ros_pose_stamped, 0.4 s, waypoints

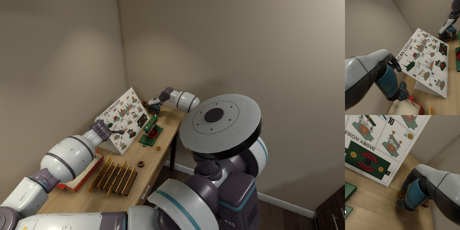R 865 -430 21, 0 0 -100, 95 31 0, 23, tips 21 28 153, 22 88 154, 9 54 93. L 730 80 234, 33 -7 -94, -84 43 -32, 23, tips 24 -28 133, 25 -89 136, 9 -54 93. Base. Camera -61 406 1011, 51 -59 -63, -73 -68 6
right_pose: {position: {x: 0.8652, y: -0.4299, z: 0.0206}, orientation: {x: -0.588, y: -0.809, z: 0.002, w: 0.001}}
right_gripper: {position: 0.0226}
right_thumb: {thumb_x: 0.0213, thumb_y: 0.0281, thumb_z: 0.1531}
right_index: {index_x: 0.0222, index_y: 0.0881, index_z: 0.1544}
right_middle: {middle_x: 0.0086, middle_y: 0.0542, middle_z: 0.0934}
left_pose: {position: {x: 0.7301, y: 0.0800, z: 0.2337}, orientation: {x: -0.521, y: 0.836, z: -0.116, w: 0.124}}
left_gripper: {position: 0.0231}
left_thumb: {thumb_x: 0.0241, thumb_y: -0.0279, thumb_z: 0.1329}
left_index: {index_x: 0.0248, index_y: -0.0887, index_z: 0.1355}
left_middle: {middle_x: 0.0086, middle_y: -0.0543, middle_z: 0.0926}
base: {forward: 0.0000, left: 0.0000, turn_left: 0.000}

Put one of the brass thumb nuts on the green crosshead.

right_pose: {position: {x: 0.8653, y: -0.4300, z: 0.0196}, orientation: {x: -0.588, y: -0.809, z: -0.001, w: 0.001}}
right_gripper: {position: 0.0111}
right_thumb: {thumb_x: 0.0213, thumb_y: 0.0382, thumb_z: 0.1531}
right_index: {index_x: 0.0232, index_y: 0.0802, index_z: 0.1544}
right_middle: {middle_x: 0.0082, middle_y: 0.0543, middle_z: 0.0936}
left_pose: {position: {x: 0.7304, y: 0.0799, z: 0.2333}, orientation: {x: -0.523, y: 0.835, z: -0.115, w: 0.123}}
left_gripper: {position: 0.0227}
left_thumb: {thumb_x: 0.0242, thumb_y: -0.0280, thumb_z: 0.1329}
left_index: {index_x: 0.0247, index_y: -0.0894, index_z: 0.1354}
left_middle: {middle_x: 0.0086, middle_y: -0.0541, middle_z: 0.0913}
base: {forward: -0.0005, left: -0.0003, turn_left: 0.000}
